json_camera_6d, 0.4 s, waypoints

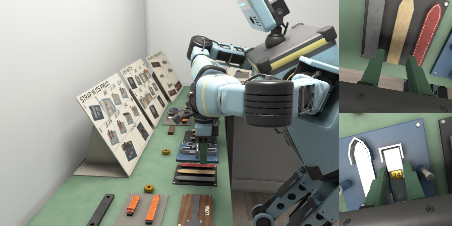R 108 116 1204, -31 89 33, 14 -30 94, 25. L 108 140 1008, 3 96 29, 14 -29 95, 35. Base. Camera 500, -2 -95 -30
{"right": {"position": [0.108, 0.116, 1.204], "rotation": [-0.939, -0.342, 0.026, 0.135, -0.299, 0.945], "gripper": 0.025}, "left": {"position": [0.108, 0.140, 1.008], "rotation": [-0.990, -0.014, 0.137, 0.135, -0.293, 0.947], "gripper": 0.035}, "base": [0.000, 0.000, 0.000]}

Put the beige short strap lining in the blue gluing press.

{"right": {"position": [0.107, 0.060, 1.190], "rotation": [-0.940, -0.341, 0.026, 0.135, -0.298, 0.945], "gripper": 0.038}, "left": {"position": [0.108, 0.140, 1.008], "rotation": [-0.990, -0.014, 0.137, 0.135, -0.293, 0.947], "gripper": 0.035}, "base": [0.000, 0.000, 0.000]}
